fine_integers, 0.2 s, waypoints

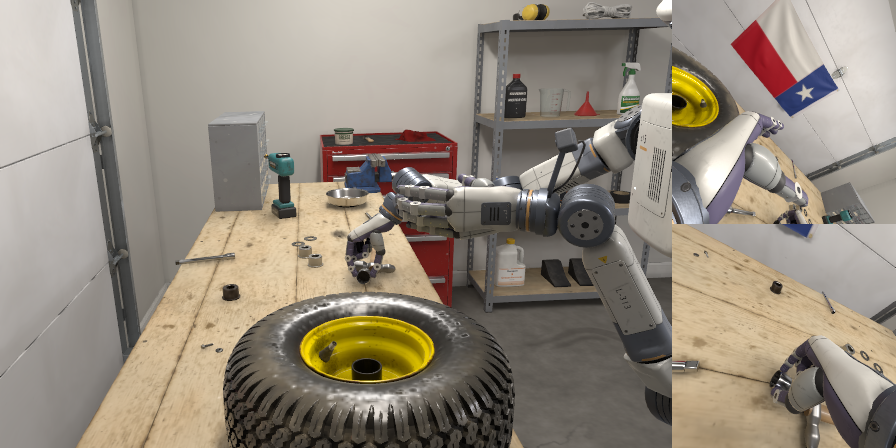R 679 -102 32, 1 17 -98, 100 -5 0, 15, tips 15 26 124, 15 67 125, 7 45 63, -10 43 56, -22 42 51. L 536 242 312, 59 -81 5, -81 -59 8, 96, tips 15 12 123, 21 -106 124, 4 -106 125, -13 -107 122, -28 -104 102. Base. Camera 564 1111 511, 14 -95 -29, -99 -14 -2
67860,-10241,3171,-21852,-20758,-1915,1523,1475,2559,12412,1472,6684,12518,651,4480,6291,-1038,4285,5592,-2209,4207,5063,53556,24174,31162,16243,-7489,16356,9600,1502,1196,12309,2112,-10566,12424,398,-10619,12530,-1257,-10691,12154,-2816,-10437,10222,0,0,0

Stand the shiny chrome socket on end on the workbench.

67875,-10128,2861,-21857,-20756,-1921,42,1454,3964,12092,1680,5319,12110,651,4483,6284,-1075,4326,5592,-2174,4208,5054,53561,24154,31181,16244,-7492,16357,9600,1501,1195,12310,2112,-10563,12425,398,-10616,12531,-1257,-10692,12153,-2815,-10435,10223,0,0,-1
